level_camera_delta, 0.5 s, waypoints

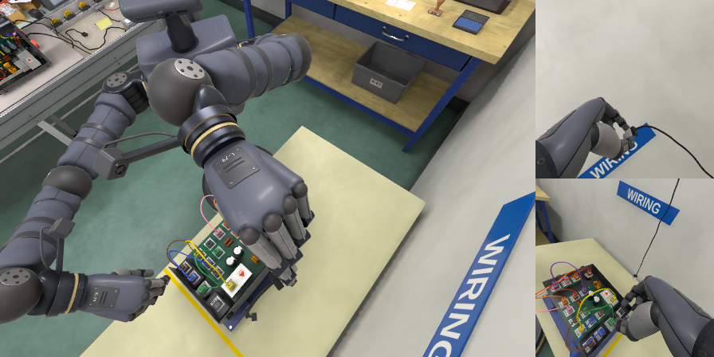R -282 540 39, 8 96 26, 96 0 -27, 12, tips 15 28 124, 16 66 125, 6 44 74, -10 41 66, -21 39 60. L -7 276 28, 37 75 -55, -44 66 61, 4, tips 15 -32 124, 16 -58 125, 7 -45 63, -11 -43 55, -22 -42 51. Base. Camera 862, -7 90 43, 100 8 0

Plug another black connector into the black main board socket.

R500500500t500500500i500500500m500500500r500500500l500500500 L452429542492502493496t502488497i502511496m500500500r500500500l500500500 B500500500
